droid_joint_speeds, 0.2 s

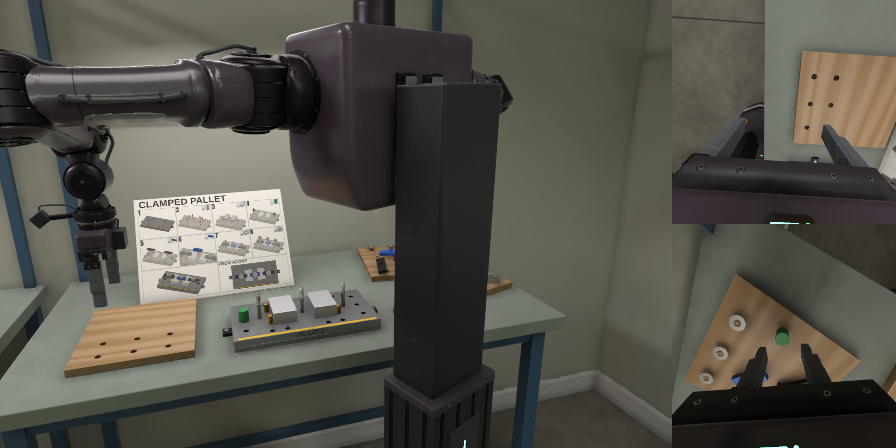R joints 89 76 -121 74 -58 8 -7, 409 -558 97, 0 0 -100, -99 -14 0, 44. L joints 99 90 -111 117 -79 -6 2, 346 409 195, 0 0 -100, 91 -40 0, 102. Torso joints 888. Base. Camera -537 547 525, 76 -59 -27, -62 -79 -2

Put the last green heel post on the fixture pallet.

[-0.15, -0.10, -0.03, -0.18, 0.16, 0.10, -0.03, 0.60, 0.00, 0.01, 0.00, 0.01, 0.00, 0.00, 0.00, 0.08, 0.001, 0.000, 0.000, 0.00]
